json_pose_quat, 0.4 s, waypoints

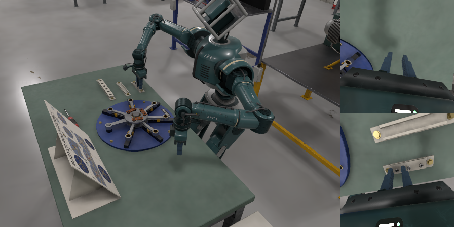R 389 -270 30, 0 -1 -100, 18 -98 1, 22. L 406 429 140, 0 0 -100, 42 91 0, 28. Base. Camera 765 1191 955, -30 -74 -60, -94 34 4
{"right": {"position": [0.389, -0.270, 0.030], "rotation": [0.003, 0.996, 0.089, 0.002], "gripper": 0.022}, "left": {"position": [0.406, 0.429, 0.140], "rotation": [0.001, -0.214, -0.977, 0.001], "gripper": 0.028}, "base": [0.000, 0.000, 0.000]}

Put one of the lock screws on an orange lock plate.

{"right": {"position": [0.389, -0.269, 0.027], "rotation": [0.002, 0.996, 0.085, -0.002], "gripper": 0.000}, "left": {"rotation": [0.000, -0.214, -0.977, 0.001]}}
